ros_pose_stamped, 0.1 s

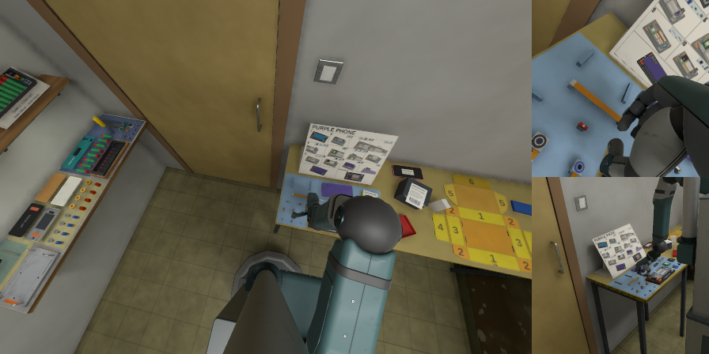R 94 500 39, 0 0 -100, 9 100 0, 5, tips 18 32 106, 18 61 108, 6 44 74. Base. Head 100 66. Camera -70 232 908, -7 40 -91, 98 18 0
pose: {position: {x: 0.0940, y: 0.5001, z: 0.0387}, orientation: {x: 0.046, y: 0.999, z: 0.000, w: 0.001}}
gripper: {position: 0.0054}
thumb: {thumb_x: 0.0179, thumb_y: 0.0321, thumb_z: 0.1064}
index: {index_x: 0.0184, index_y: 0.0614, index_z: 0.1082}
middle: {middle_x: 0.0064, middle_y: 0.0436, middle_z: 0.0738}
base: {forward: 0.0000, left: 0.0000, turn_left: 0.000}
head: {pan: 1.752, tilt: 1.151}

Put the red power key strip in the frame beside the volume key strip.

pose: {position: {x: 0.0754, y: 0.5085, z: 0.0328}, orientation: {x: 0.022, y: 1.000, z: -0.016, w: 0.005}}
gripper: {position: 0.0058}
thumb: {thumb_x: 0.0178, thumb_y: 0.0320, thumb_z: 0.1067}
index: {index_x: 0.0183, index_y: 0.0614, index_z: 0.1081}
middle: {middle_x: 0.0064, middle_y: 0.0437, middle_z: 0.0739}
head: {pan: 1.749, tilt: 1.150}
